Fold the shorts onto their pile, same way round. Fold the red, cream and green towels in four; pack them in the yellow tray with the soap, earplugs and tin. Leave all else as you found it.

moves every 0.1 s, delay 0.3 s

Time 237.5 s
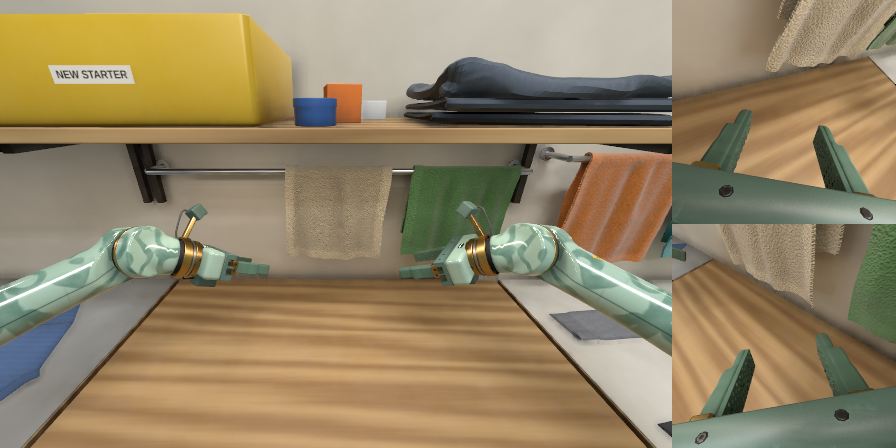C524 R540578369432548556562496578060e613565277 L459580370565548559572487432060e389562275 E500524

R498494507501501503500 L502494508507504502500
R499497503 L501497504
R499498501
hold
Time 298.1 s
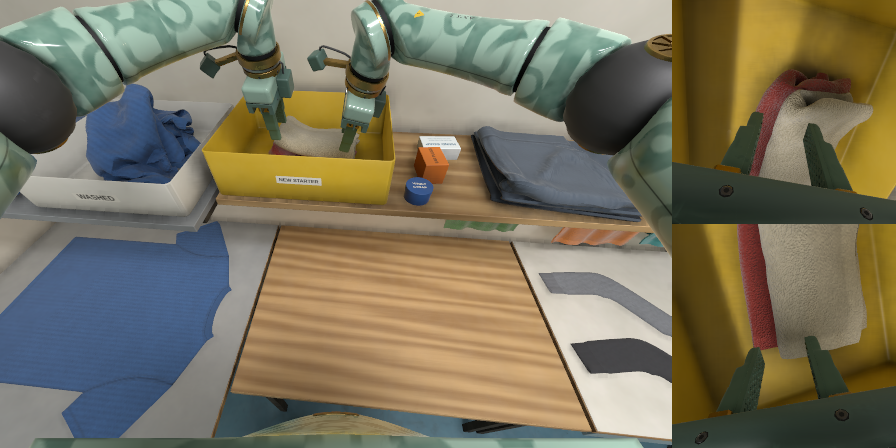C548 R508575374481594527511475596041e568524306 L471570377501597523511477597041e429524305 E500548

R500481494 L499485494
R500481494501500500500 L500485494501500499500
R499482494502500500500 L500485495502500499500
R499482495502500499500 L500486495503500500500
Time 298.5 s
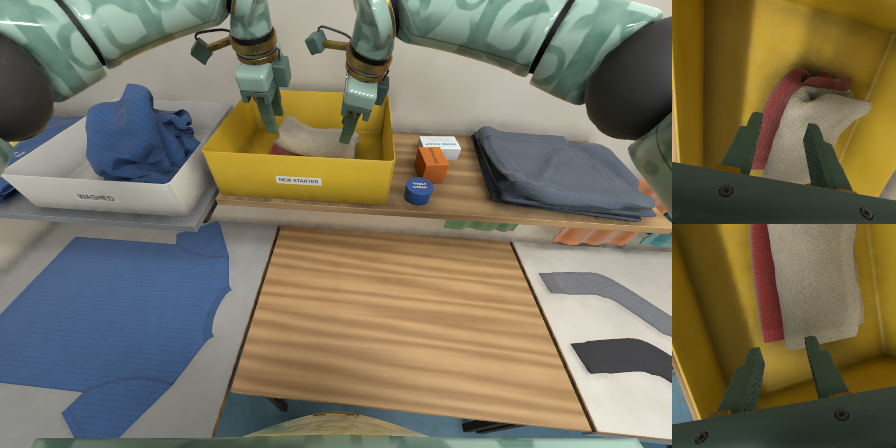C548 R508568371481594527512475596041e570520305 L470564374501597524512476596041e427520304 E500548

R500482496503500499500 L499485495503500500500
R500482496503500500500 L499485496502500500500
R500483496503500500500 L500487496502500500500
R500485496502500500500 L501489497502500500500
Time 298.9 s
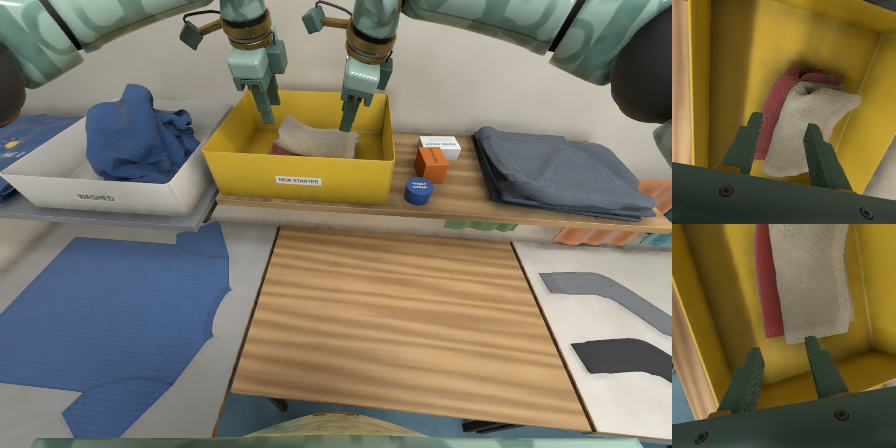C548 R508560369482594530511472595041e571515304 L470558372502596527511473596041e424517302 E500548

R500489498 L500490498502500500500
R500492499501500500500 L499493498
L499497499501500500500
R500498499
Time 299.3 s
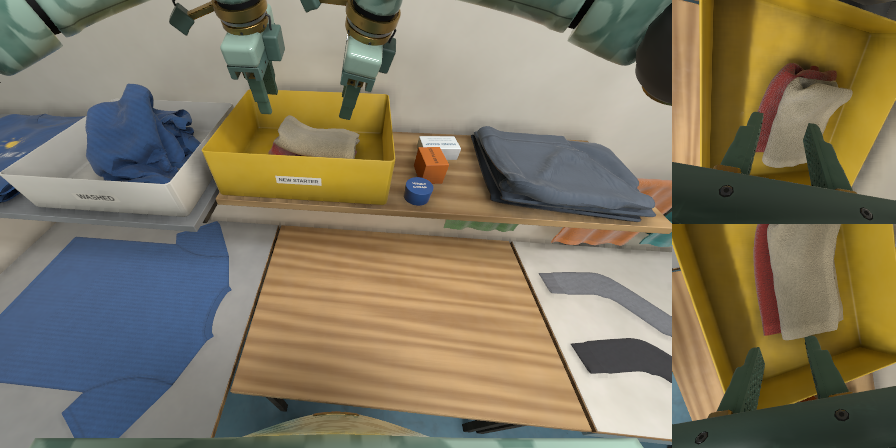C548 R507553368481593533511469594041e572512302 L470553371502595530511470595041e423515301 E500548

hold
hold
hold
B499497500
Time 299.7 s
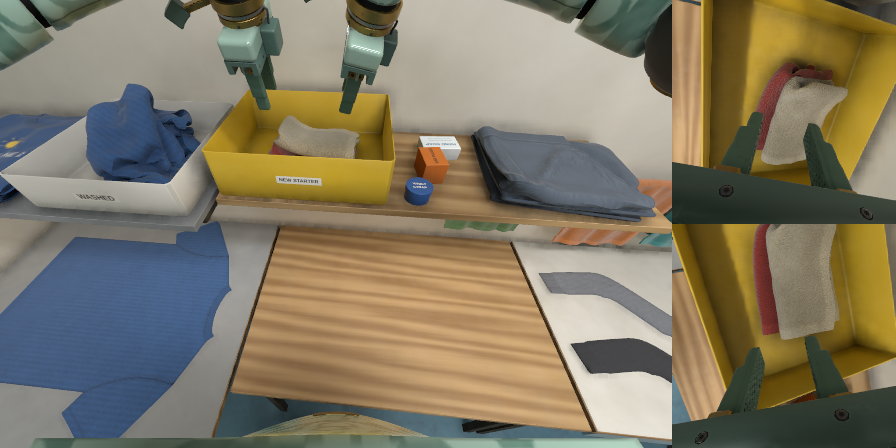C548 R507552368482592534511468594041e572511302 L470552371502595531511469594041e422514301 E500548

B498492499
B497486498
B495481497
B493476497
B492471497
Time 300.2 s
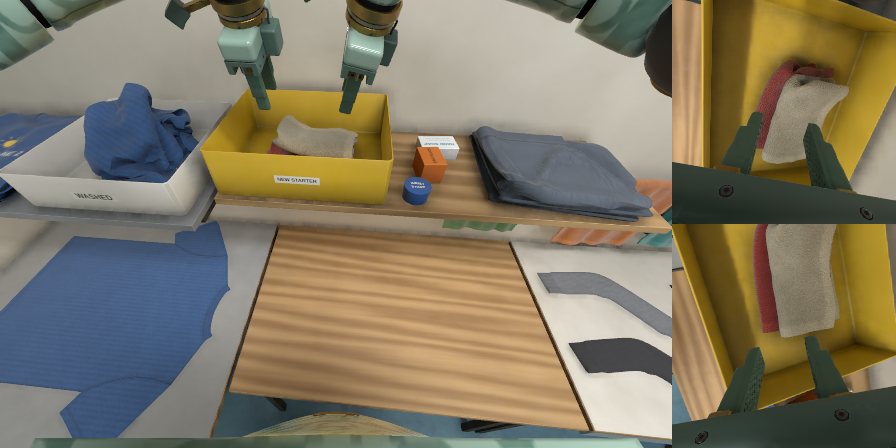C548 R508552368482592534511468594041e573511302 L470552371502595531511469594041e423514301 E500548

B491466496
B490462495
B489458495
B488455495
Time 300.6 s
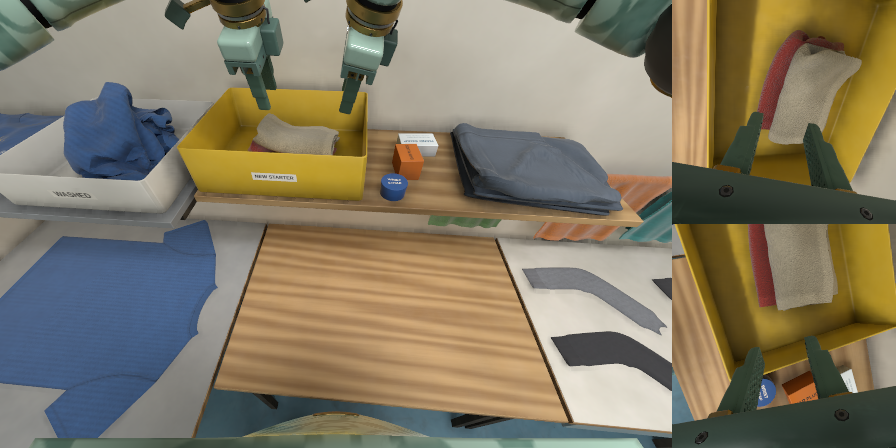C548 R508552368482592534511468594041e572511302 L470552371502595531511469594041e423514301 E500548

B487452494
B486450494
B486450494
B486449494
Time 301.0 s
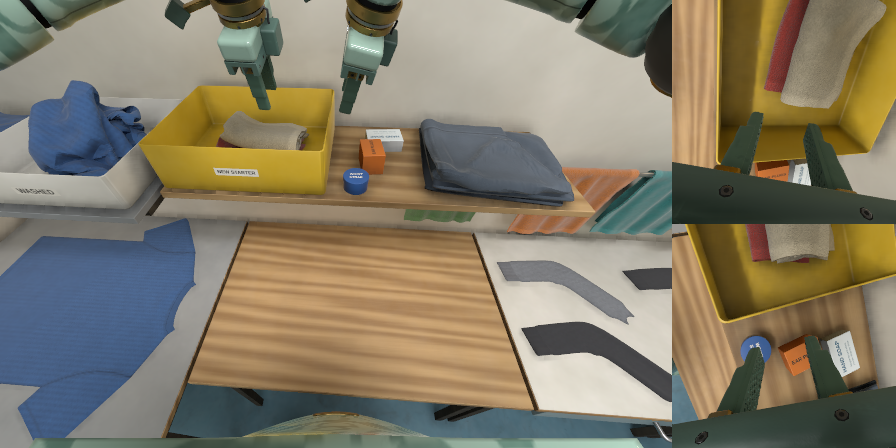C548 R508552368482592534511468594041e572511302 L470552371502595531511469594041e422514301 E500548

B486449493
B486449493
B487450494
B488453495
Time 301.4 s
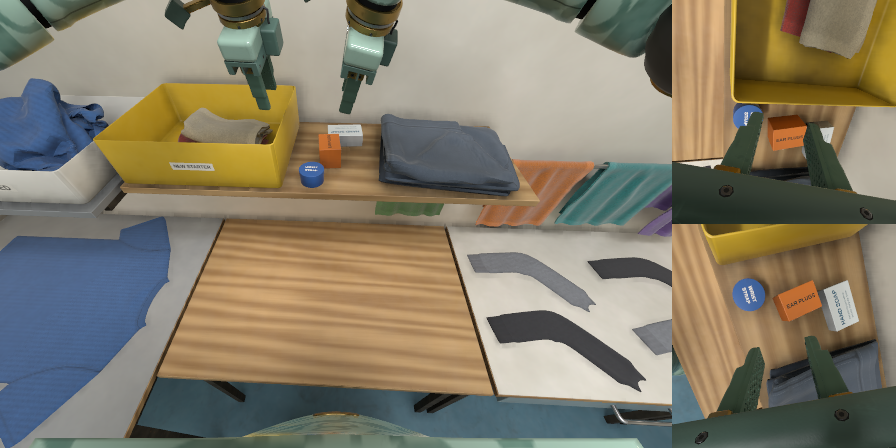C548 R507552368482592534511468594041e572511302 L470552371502595531511469594041e422514301 E500548

B488454494
B488458495
B489462495
L499499499 B491466496
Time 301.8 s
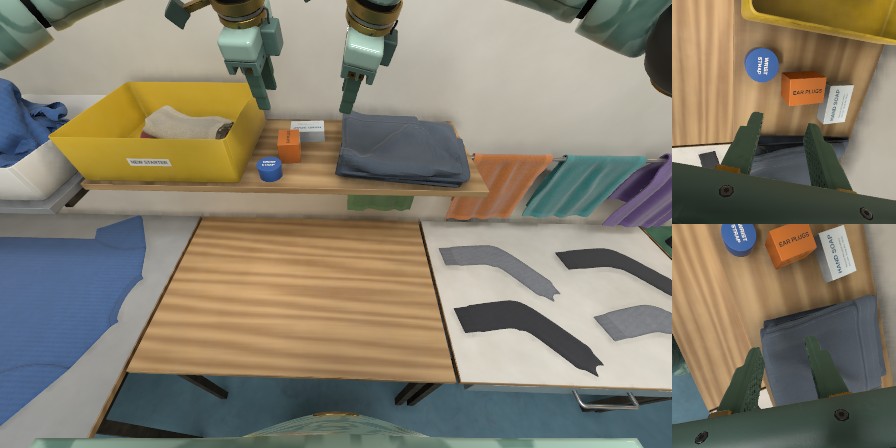C548 R507552368481592534511468594041e571511302 L470552371502595531511469594041e422514301 E500548

B492471496
B493476497
B495481498
B497486499
